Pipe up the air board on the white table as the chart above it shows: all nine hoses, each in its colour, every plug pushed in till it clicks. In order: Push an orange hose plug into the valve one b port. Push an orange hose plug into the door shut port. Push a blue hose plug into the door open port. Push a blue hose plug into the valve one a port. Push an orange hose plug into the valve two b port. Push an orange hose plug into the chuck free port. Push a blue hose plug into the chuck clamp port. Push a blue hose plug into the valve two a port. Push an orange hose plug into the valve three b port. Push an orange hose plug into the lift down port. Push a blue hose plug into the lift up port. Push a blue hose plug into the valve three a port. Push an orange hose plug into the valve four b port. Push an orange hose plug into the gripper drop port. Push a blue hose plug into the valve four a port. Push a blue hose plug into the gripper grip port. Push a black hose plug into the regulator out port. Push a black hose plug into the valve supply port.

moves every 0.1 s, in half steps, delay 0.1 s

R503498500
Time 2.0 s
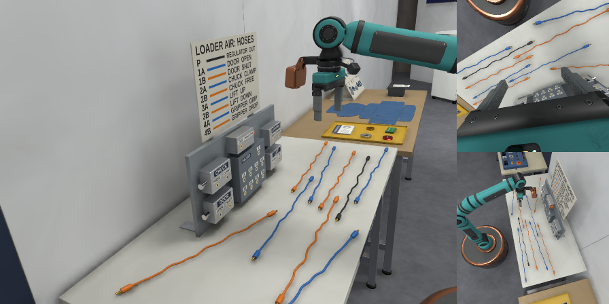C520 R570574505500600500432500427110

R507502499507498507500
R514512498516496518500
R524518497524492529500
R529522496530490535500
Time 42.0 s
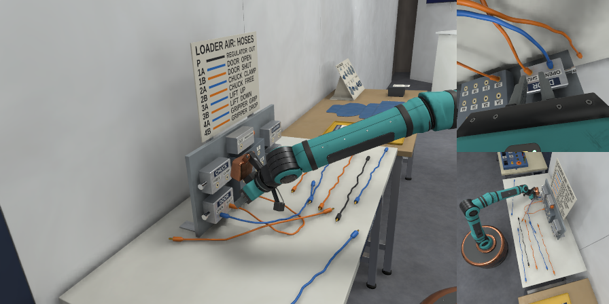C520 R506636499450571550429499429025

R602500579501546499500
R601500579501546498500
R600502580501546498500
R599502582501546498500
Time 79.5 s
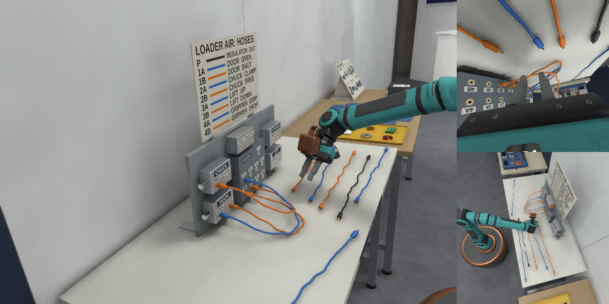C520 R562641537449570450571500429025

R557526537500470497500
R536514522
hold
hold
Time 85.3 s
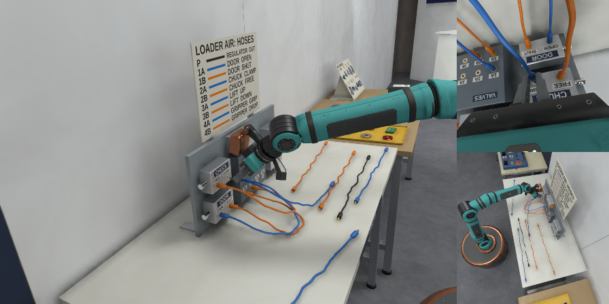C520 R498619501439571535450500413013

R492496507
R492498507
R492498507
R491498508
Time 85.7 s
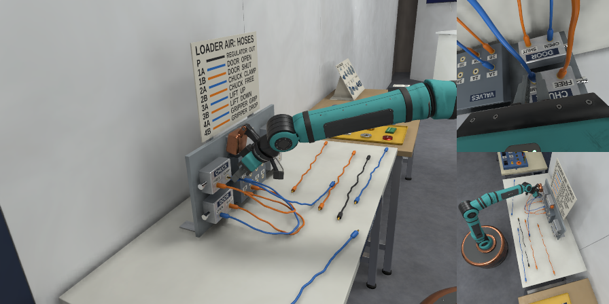C520 R496619503439571535450500413013

R490496506
R488498507
R488498507
R487498510
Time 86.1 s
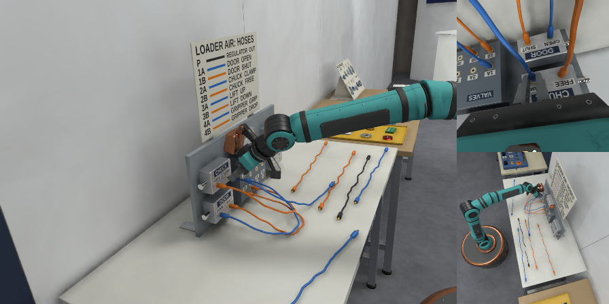C520 R495619504439571535450500413013

R487498510
R485498511
R484498509
R503496501500500500500
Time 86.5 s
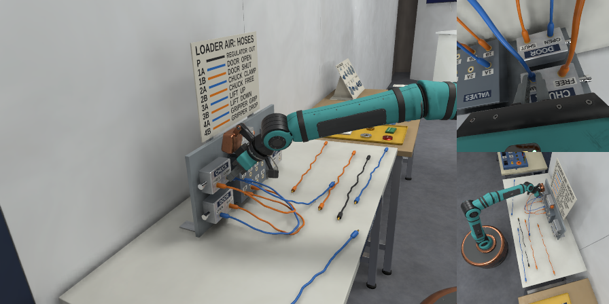C520 R493619504440572535450500413013

R503498501501500502500
hold
hold
hold
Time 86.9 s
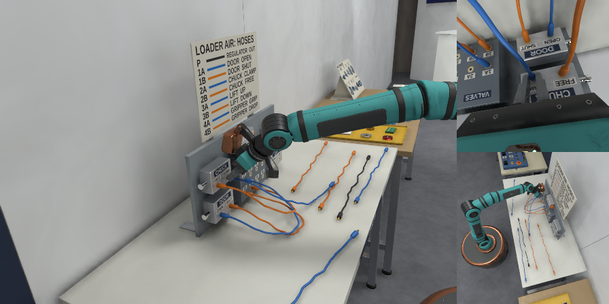C520 R494619504439572535450500413013

hold
R503498501501500502515
R504498500501500502511
R507498496
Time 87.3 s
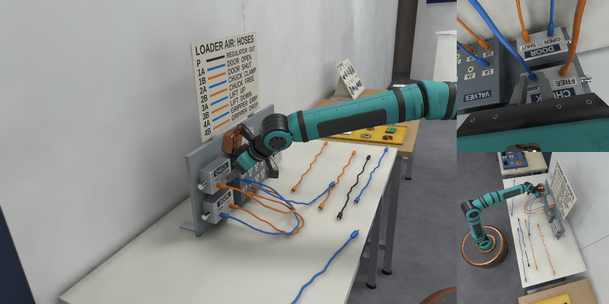C520 R494620505439571535450500413024

R510492494
R518476492500502500500
R529460490500506500500
R552456498501520502500
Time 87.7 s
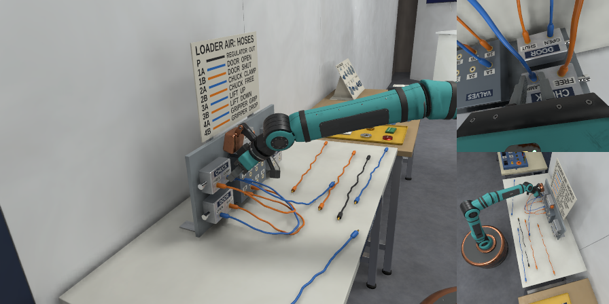C520 R497616503440571536449500414024

R575466509501532502500
R589486525500542500500
R595502538500546500500
R593518546500548500500
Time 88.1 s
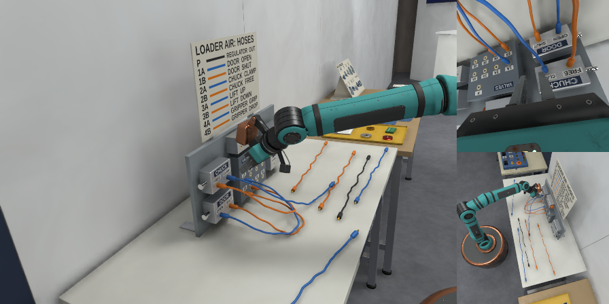C520 R509614506448571548432500426024

R593522550500548500500
R591526552500548500500
R591528553501548498500
R590530553501548498500
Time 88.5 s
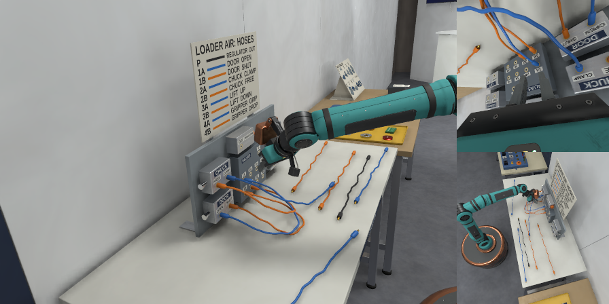C520 R526619516465571561413499451024

R587534553501548498500
R587534554500548500500
R587534555500548500500
R587532555501548498500
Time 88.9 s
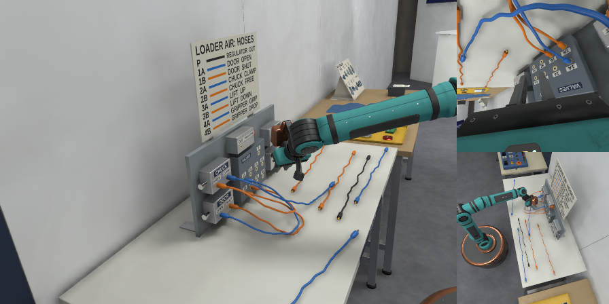C520 R541625525483571569403499477024

R587534555501548498500
R587534554500548498500
R588534553500548498500
R589532553500548498500
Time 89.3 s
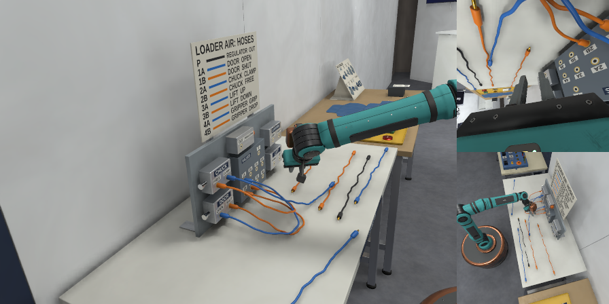C520 R554630533501571571400499501024

R587532555500548498500
R587532553500546500500
R585532551500546500500
R576526544500540500500
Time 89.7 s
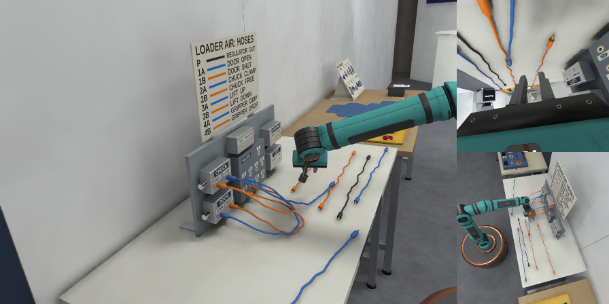C520 R568636542520571568404499528024

R563520536499534498500
R540512522
R521504509499510498500
hold
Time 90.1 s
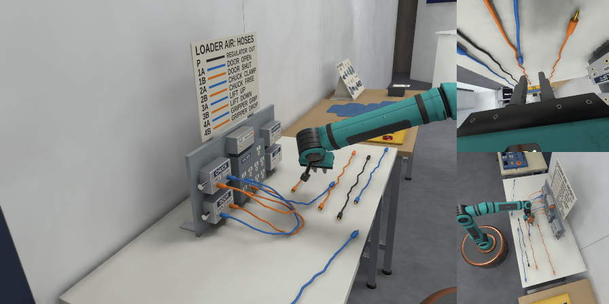C520 R576639547530571564409500542024

R503498501
hold
hold
hold
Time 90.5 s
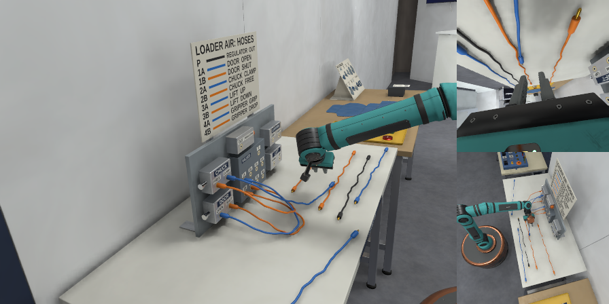C520 R576639547530571564410500543024

R515524499500510500496
R526550499500518500500
R530576499500526500500
R524578499500526500500
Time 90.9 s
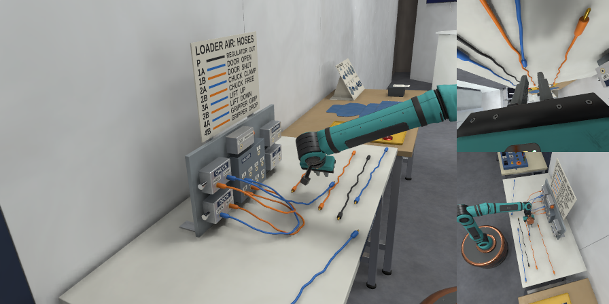C520 R579646547535571561413500550020

R517568497500520500500
R508554497
R503536498
R503526498
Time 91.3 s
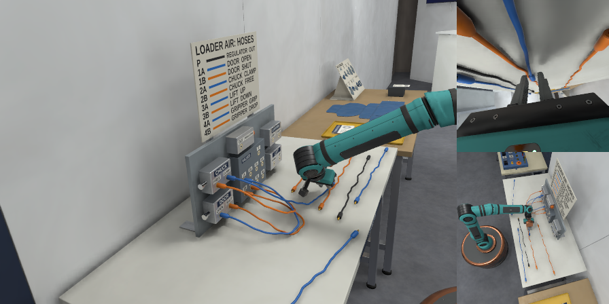C520 R581657547541571558418500558020

R508514501
R515506504
R521506512
R527506520
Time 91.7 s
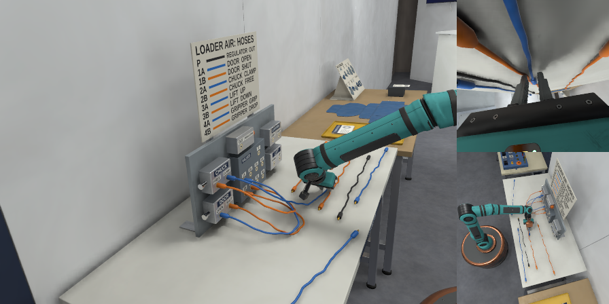C520 R582658547541570558418500557020

R528506526
R526506530
R524506530
R524506530
